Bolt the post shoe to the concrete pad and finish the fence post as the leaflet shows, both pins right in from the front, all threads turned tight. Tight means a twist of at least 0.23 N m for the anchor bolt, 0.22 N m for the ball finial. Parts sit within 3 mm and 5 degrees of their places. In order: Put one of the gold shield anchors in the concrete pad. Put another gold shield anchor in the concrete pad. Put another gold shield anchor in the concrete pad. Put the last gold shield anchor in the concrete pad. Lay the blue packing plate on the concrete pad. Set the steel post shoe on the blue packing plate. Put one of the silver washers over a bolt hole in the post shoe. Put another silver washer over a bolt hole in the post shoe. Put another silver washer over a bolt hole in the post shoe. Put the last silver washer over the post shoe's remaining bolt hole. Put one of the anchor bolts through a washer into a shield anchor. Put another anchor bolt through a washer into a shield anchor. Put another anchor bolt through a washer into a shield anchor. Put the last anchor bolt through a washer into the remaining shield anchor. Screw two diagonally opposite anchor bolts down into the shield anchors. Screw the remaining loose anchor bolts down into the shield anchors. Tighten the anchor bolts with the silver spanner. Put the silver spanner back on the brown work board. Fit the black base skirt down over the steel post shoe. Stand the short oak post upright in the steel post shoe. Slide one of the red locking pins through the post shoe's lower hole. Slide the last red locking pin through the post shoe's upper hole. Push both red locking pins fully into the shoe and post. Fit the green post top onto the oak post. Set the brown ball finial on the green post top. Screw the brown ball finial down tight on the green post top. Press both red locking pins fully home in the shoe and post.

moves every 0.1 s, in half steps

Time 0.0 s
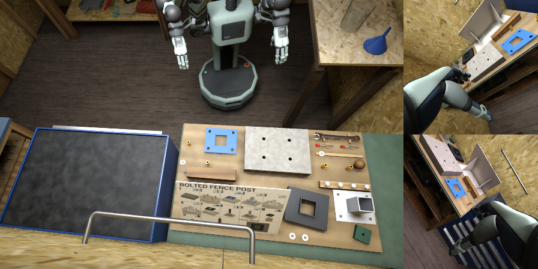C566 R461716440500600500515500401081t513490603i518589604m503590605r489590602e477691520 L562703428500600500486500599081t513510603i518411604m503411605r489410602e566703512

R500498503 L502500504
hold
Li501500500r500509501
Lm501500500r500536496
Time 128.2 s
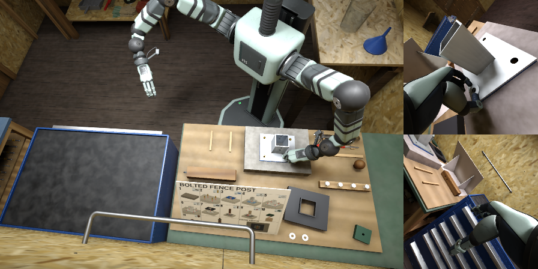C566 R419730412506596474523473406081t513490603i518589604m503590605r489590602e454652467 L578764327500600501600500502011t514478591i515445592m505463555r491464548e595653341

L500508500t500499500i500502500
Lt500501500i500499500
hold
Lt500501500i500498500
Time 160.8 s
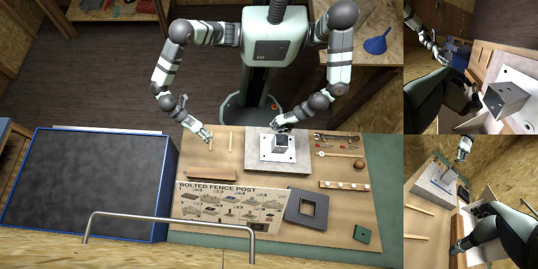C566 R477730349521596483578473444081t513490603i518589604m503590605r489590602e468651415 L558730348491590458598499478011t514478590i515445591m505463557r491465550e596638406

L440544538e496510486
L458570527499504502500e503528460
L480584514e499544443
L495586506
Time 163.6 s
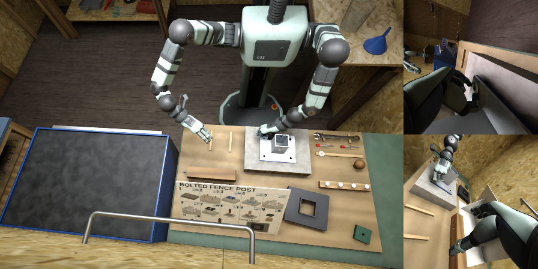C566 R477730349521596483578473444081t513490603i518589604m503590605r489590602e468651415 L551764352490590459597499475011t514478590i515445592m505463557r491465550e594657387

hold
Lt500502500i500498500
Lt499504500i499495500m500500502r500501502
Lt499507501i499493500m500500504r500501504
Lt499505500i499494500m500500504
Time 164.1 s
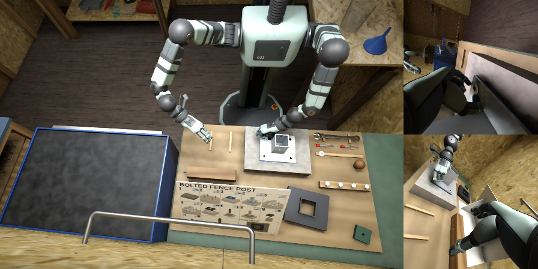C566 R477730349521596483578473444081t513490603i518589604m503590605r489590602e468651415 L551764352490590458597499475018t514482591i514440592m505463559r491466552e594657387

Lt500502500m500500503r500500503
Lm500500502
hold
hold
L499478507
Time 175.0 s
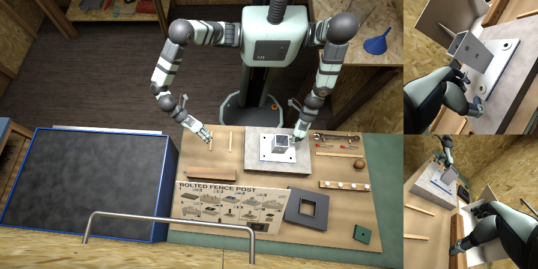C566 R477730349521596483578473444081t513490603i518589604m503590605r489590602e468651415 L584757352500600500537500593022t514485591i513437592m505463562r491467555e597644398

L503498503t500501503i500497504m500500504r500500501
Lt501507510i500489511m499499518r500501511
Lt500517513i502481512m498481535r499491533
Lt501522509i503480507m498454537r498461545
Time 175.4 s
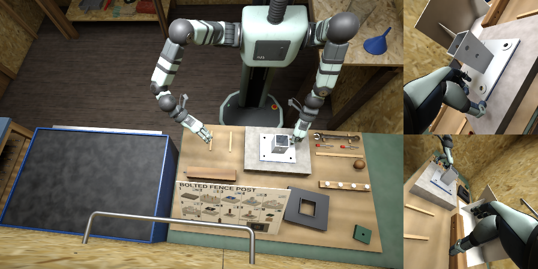C566 R477730349521596483578473444081t513490603i518589604m503590605r489590602e468651415 L584757352500600500537500593047t514497603i514419604m504454591r491465580e597643398

Lt500517503i504488502m499455523r498446533
Lt499508499i503495499m500470507r499455512
Lt498504499m500485500r500480500
Lm500492499r500491498
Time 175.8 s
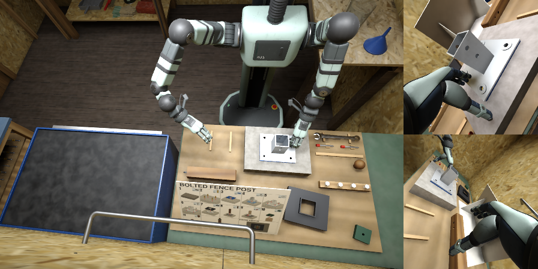C566 R477730349521596483578473444081t513490603i518589604m503590605r489590602e468651415 L584757352500600500537500593081t513510603i517414605m503415606r489414603e597643398

L502496501t499498501i500501500m500500499r500499499
L502476501t500495501m500501499r500501499
L502450501t500491502i500501500m500502500
L503424503t500499500i500496499
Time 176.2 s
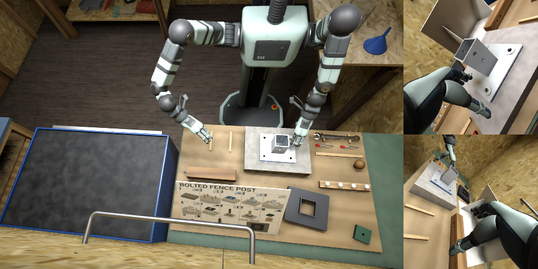C566 R477730349521596483578473444081t513490603i518589604m503590605r489590602e468651415 L584752352500600500537500593077t512506604i517418606m503413605r489414602e598640403

L502406501500498500500t500498501i500497499m500502500
L493402496500496500500t500497501i500499500m500503500
L479406487500492500500t500495501
L454438471500482500500t500504499i500498499m500499500e480492533
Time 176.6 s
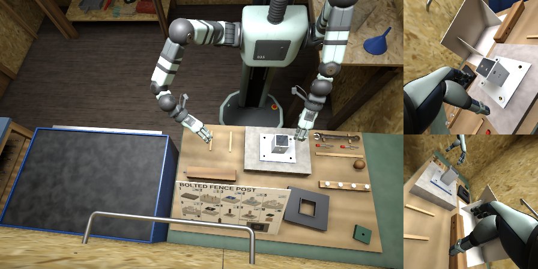C566 R478730350521596483578473444081t513490603i518589604m503590605r489590602e468651415 L580729349500600500532500595072t512501606i517416606m503416605r489414602e599631420

L433476458500472500500e478510489
L433510458500472500500e478524458
L445532466499476502500e482530445
L468538483499486502500e492528448
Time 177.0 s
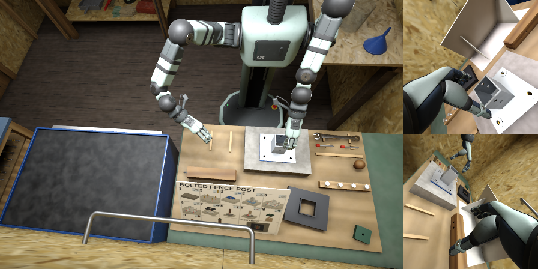C566 R477731349521596483578473443081t513490603i518589604m503590605r489590602e468651415 L566733341500600500514500599078t512507604i517417606m503414605r489414602e594635414

L488532495499494502500e501522459
L500518503e504512477
Le501506490
hold
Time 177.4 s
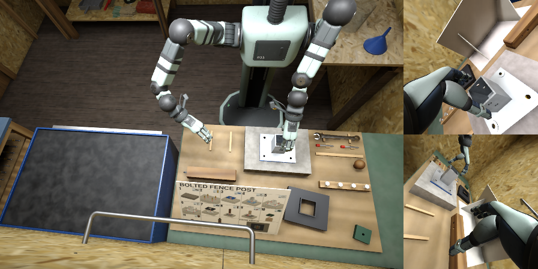C566 R478730349521596483578473444081t513490603i518589604m503590605r489590602e469651415 L565736341500600500512500599079t512507604i517417606m503414605r489414602e595637409

hold
hold
L503498500
hold
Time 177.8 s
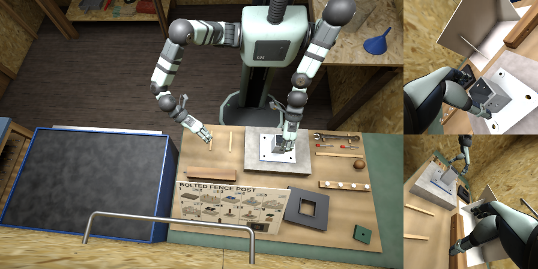C566 R477730349521596483578473444081t513490603i518589604m503590605r489590602e468651415 L565736341500600500512500599079t512507604i517417606m503414605r489414602e595637409

hold
L503518503
L503534503
L502536501
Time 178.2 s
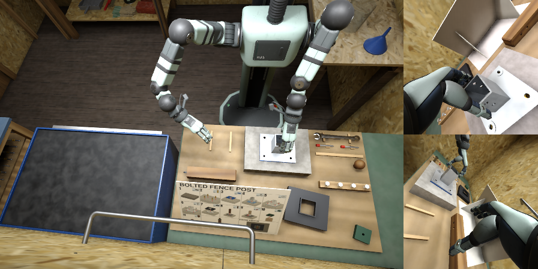C566 R477730349521596483578473444081t513490603i518589604m503590605r489590602e468651415 L565741341500600500512500599079t512507604i517417606m503414605r489414602e593639406

L502534501
L500530503e498518475
L502524504e505516476
L503512503
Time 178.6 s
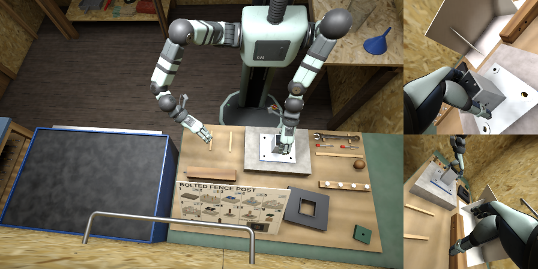C566 R477730349521596483578473444081t513490603i518589604m503590605r489590602e468651415 L565747341500600500512500599079t512507604i517417606m503414605r489414602e593642401

L503504503i501498499
Li501498499
Lt500496500i500496499m500504500r500504500
Lt500494500m500506500r500506500
Lr500506500
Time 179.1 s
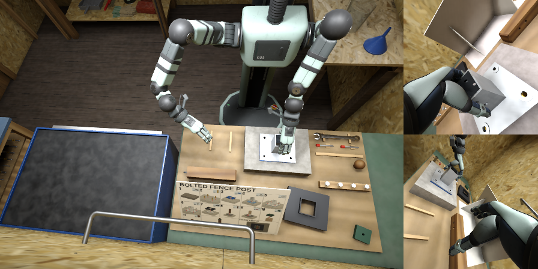C566 R477730349521596483578473444081t513490603i518589604m503590605r489590602e468651415 L565747341500600500512500599075t512503605i517414605m503418605r489418602e593643401

Lt500495500m500505500r500506500
Lt500495500m500505500r500506500
Lt500494500m500505500r500506500
Lt500495500m500505500r500506500
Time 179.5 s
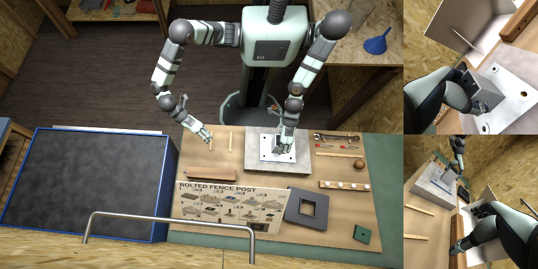C566 R477730349521596483578473444081t513490603i518589604m503590605r489590602e468651415 L565747341500600500512500599066t512497604i517413605m503424605r489425602e593643401

Lt500495500m500505500r500506500
Lt500495500m500505500r500505500
Lt501500500m500505500r500500501
Lt501484499i500509502m500504500r500497500
Lt502467494i500519503m500508499
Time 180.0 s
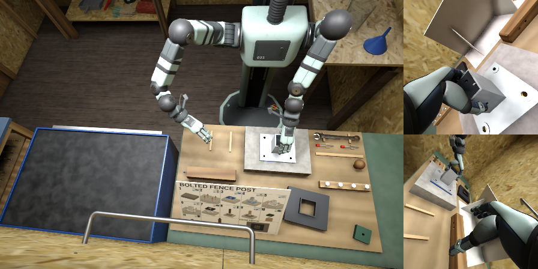C566 R477730349521596483578473444081t513490603i518589604m503590605r489590602e468651415 L565747341500600500513500599060t513495604i517415606m503428605r489427602e593643401

Lt504455486i499526502m500513497r500499500
Lt504457487i500518502m500515497r500503500
Lt504456485i500515500m500519496r500507500
Lt504455484m501518496
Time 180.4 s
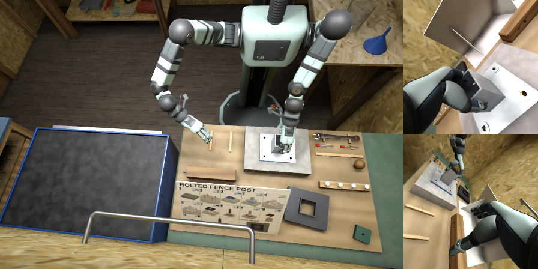C566 R477730349521596483578473444081t513490603i518589604m503590605r489590602e468651415 L565747341500600501512499599053t513493605i517426608m503429605r489428602e593643401

Lm501516496r500506500
hold
hold
L501500498499498502500
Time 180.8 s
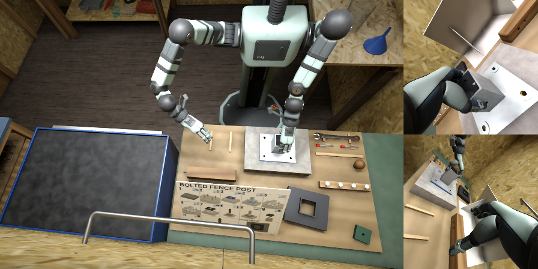C566 R477730349521596483578473444081t513490603i518589604m503590605r489590602e468651415 L565747341500600501513499599051t513492605i517427607m504428605r489428602e593643401

hold
hold
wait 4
L500498497498498499500
L498496499
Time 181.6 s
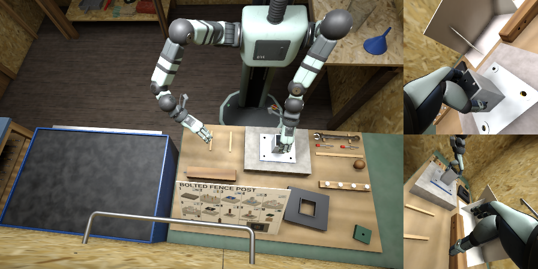C566 R477730349521596483578473444081t513490603i518589604m503590605r489590602e468651415 L565747341500600501512499599051t512492605i517427607m504428605r489428602e593643401

L498498499
L498500499
hold
L500500500499498502500
